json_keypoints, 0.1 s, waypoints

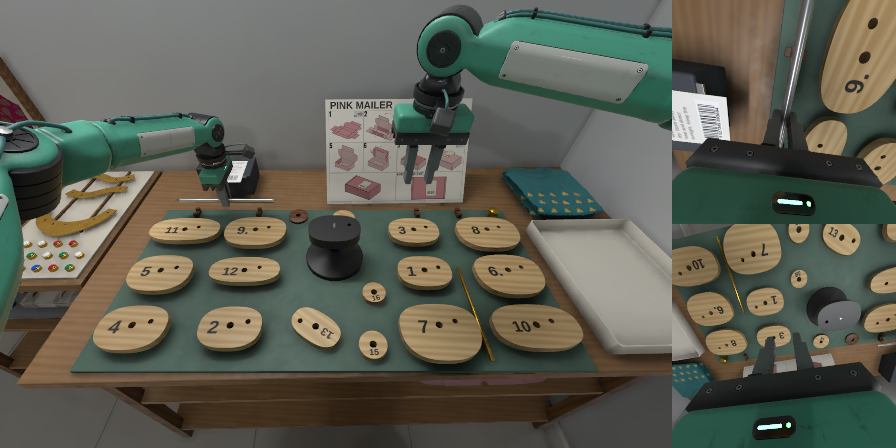R 578 -145 1092, 1 0 -100, -1 100 0, 26. L 781 310 866, 0 0 -100, -100 0 0, 11. Base. Head 0 44. Camera 139 1 1397, 72 0 -70, 0 -100 0
{"right": {"points": [576.8, -144.6, 1211.6, 577.8, -167.6, 1091.5, 577.4, -121.5, 1091.6]}, "left": {"points": [781.5, 309.9, 986.3, 765.8, 310.0, 866.4, 796.9, 309.8, 866.3]}, "base": [0.0, 0.0, 0.000], "head": [0.003, 0.766]}

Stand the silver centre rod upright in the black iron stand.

{"right": {"points": [578.0, -144.6, 1211.7, 577.9, -167.7, 1091.7, 577.9, -121.6, 1091.7]}, "left": {"points": [756.6, 298.6, 1026.9, 777.0, 304.1, 908.3, 795.7, 298.4, 913.0]}, "base": [-0.1, -0.5, 0.000], "head": [0.006, 0.767]}
